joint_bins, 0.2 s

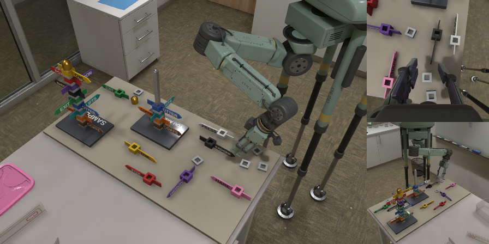R joints 21 109 -90 130 95 -102 158, 554 174 862, 28 -34 -90, -78 -63 0, 48. Torso joints 616. Base. Camera 1079 808 1802, -30 -63 -72, -91 42 0

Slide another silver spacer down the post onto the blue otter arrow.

110 125 120 126 127 129 143 102 128 128 128 128
